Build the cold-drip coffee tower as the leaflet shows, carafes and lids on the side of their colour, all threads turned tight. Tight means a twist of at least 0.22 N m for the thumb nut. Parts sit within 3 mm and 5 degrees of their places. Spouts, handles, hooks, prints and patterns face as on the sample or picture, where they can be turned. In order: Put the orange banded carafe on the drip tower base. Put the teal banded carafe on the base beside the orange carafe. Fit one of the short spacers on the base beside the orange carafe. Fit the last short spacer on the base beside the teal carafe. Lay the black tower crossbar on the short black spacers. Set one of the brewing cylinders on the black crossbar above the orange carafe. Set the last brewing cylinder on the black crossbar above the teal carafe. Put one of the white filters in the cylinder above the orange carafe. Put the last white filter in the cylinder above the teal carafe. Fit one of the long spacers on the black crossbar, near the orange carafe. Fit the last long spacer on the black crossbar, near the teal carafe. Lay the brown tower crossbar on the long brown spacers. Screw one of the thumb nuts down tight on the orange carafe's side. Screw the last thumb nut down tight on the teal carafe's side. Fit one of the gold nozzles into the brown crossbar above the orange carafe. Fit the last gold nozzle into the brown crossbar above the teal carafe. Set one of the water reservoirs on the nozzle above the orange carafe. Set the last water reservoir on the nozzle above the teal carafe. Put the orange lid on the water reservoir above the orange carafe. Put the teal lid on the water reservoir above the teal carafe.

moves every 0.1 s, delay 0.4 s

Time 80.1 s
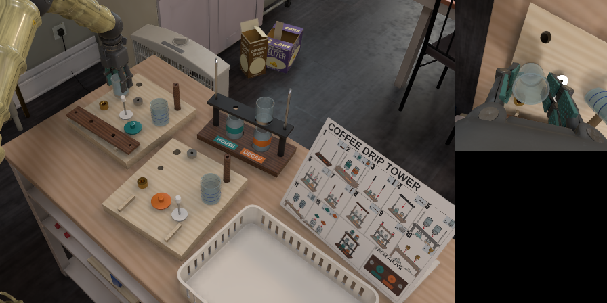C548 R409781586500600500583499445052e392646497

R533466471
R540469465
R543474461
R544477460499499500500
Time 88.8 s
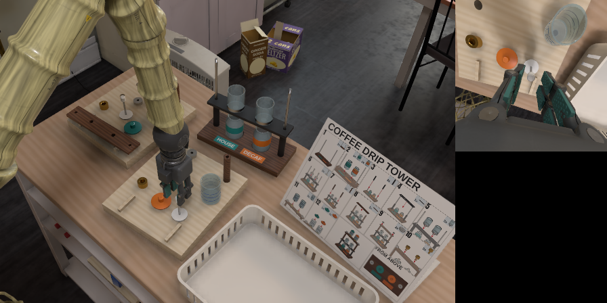C548 R471771458500600500583500445034e453596439

R499499500
hold
hold
hold
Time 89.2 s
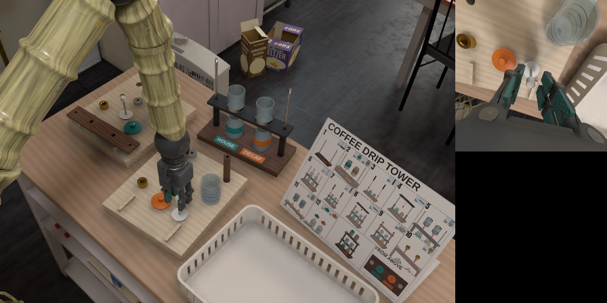C548 R471777458500600500583500445032e456601442

hold
R499497500
R499493500
R500483501
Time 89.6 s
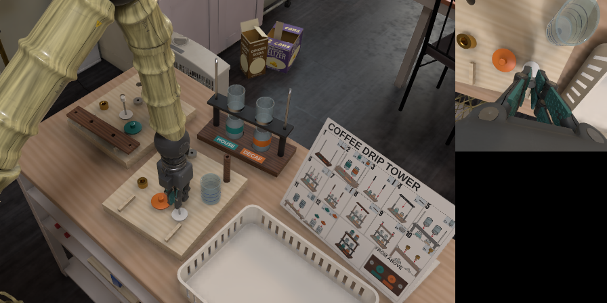C548 R471777458500600500583500445011e456601442

R502471503
R507459508
R513452516
R521452525
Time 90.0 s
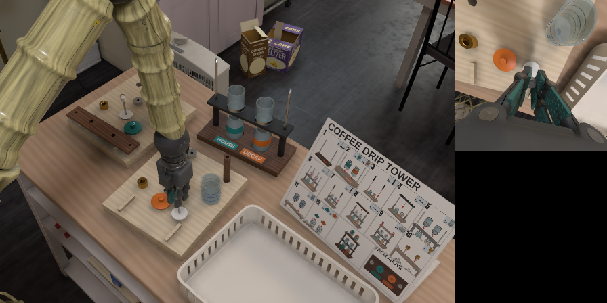C548 R471775458500600500583500445011e455600442

R529455533
R534462539
R536469542500499500500
R538475545
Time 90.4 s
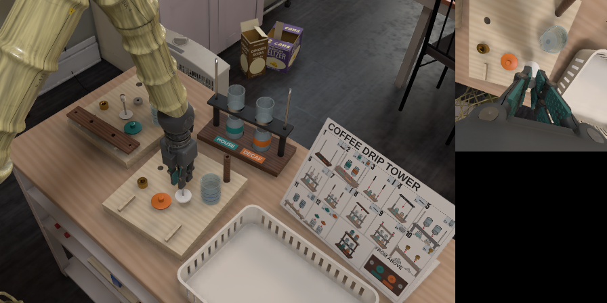C548 R475756463500600500583500445011e448588433

R540478547500499500500
R540481547
R540483546501499499500
R540483547501499499500
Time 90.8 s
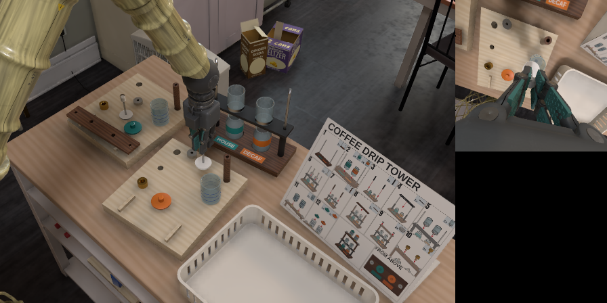C548 R490740480500600499584500445011e445583429

R540482547
R539483546
R538484545501499499500
R536488541
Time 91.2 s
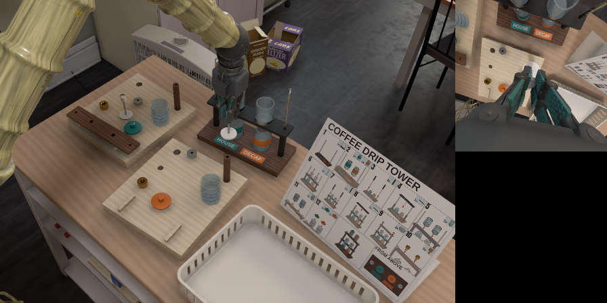C548 R507732501499600499585500447011e450590435

R531494535
R521504525
R512511515
R504512507
